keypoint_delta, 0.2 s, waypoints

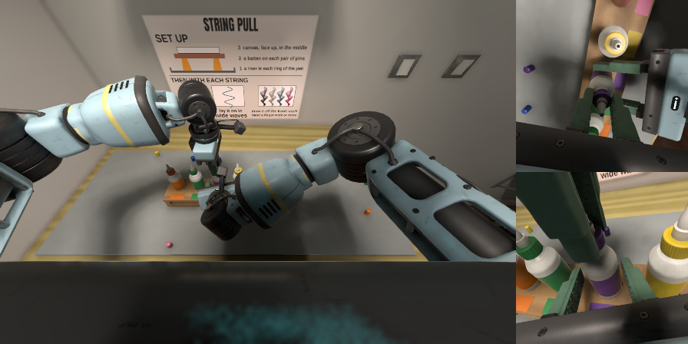R -131 458 340, -25 46 85, 96 2 27, 50. L -128 393 342, 0 100 0, 0 0 -100, 23. Base. Head 0 50. Camera 1410, 0 77 64, 100 0 0

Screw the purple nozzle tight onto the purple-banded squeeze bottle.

R500500500500500500500500500 L498500499500500506500500493 B500500500
